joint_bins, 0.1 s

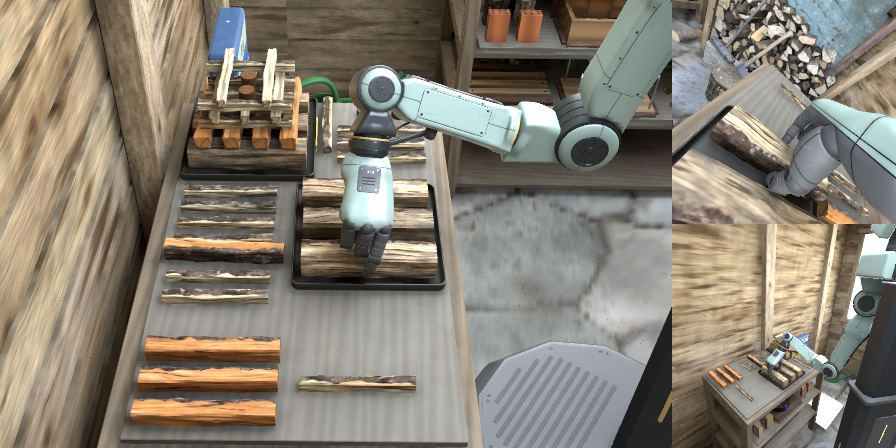R joints -35 9 100 38 -100 -80, 369 357 59, 7 5 -100, -55 83 0, 37, tips 19 16 149, 20 90 150, 8 53 78, -13 51 69. Torso joints 712. Base. Camera -137 1154 1015, 42 -59 -69, -81 -59 1

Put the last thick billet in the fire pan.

128 129 130 128 126 130 80 128 129 128 128 128 128 128 128 129 128 128 130 128 128 128 128
